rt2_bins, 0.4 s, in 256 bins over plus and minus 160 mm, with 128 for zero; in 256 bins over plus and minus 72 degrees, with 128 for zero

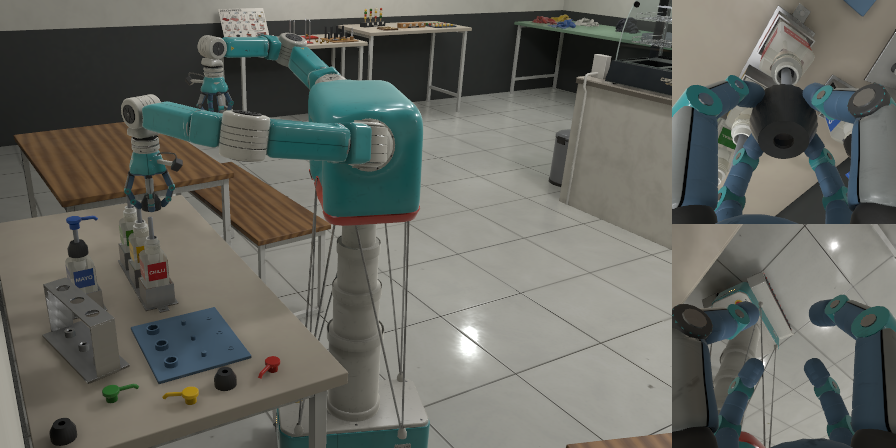R 399 -424 297, -1 0 -100, -93 -36 1, 49, tips 0 -31 123, 31 0 123, 0 31 123, -31 0 123. L 536 229 255, 0 1 -100, -16 99 1, 38, tips 0 26 123, 27 0 123, 0 -25 123, -25 0 123. Base. Camera 331 1715 825, -14 -91 -39, -99 14 2

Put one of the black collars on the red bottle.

0 128 128 128 128 128 128 156 128 128 128 128 128 128 128 128 128 128 128 128 132 125 123 128 128 131 209 128 128 128 128 128 128 128 128 128 128 128 128 128 128 128
